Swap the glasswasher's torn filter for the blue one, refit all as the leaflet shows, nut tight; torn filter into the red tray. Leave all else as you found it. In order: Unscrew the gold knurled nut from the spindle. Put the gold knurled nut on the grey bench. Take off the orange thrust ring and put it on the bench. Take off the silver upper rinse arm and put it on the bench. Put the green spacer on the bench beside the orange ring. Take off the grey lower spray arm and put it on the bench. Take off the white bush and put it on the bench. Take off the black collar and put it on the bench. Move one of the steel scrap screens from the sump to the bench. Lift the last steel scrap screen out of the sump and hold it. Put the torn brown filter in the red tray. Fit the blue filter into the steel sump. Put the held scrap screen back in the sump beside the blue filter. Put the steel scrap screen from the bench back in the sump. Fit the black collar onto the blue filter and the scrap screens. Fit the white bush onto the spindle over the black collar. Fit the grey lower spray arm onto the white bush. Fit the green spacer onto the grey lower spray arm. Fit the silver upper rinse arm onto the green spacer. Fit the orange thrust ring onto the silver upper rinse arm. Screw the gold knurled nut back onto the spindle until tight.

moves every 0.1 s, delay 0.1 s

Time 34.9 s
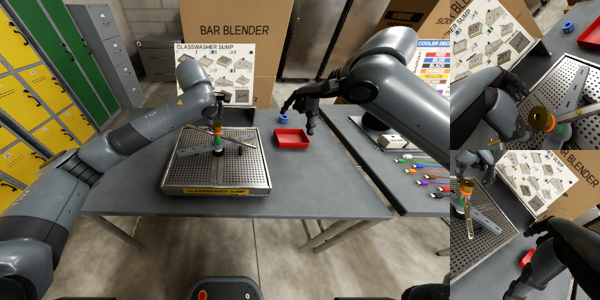C545 R558568348500600500468500595071t517487622i529605623m506544575r487540567e622560266 L492585372500600501476501403057t511491623i527418625m506418625r487459567e414571302 E500545

L503499497t504501500
L509499493t504499500e502497502
L514499493t505498500
L517499499t506495501
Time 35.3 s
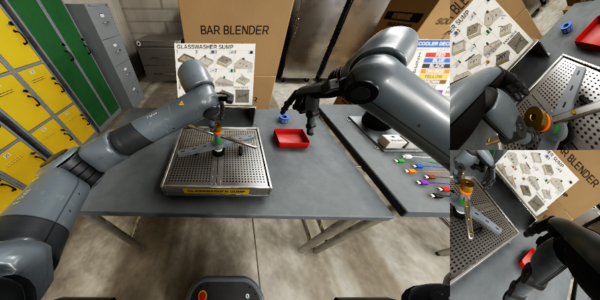C545 R558568348500600500468500595071t517487622i529605623m506544575r487540567e622560266 L495584370500600501476501403061t513495623i527418625m506418625r487459567e415570302 E500545

R500500501 L516500506t506493501
L512500513t506490501
L504500518t503487501
L496500519t500484500
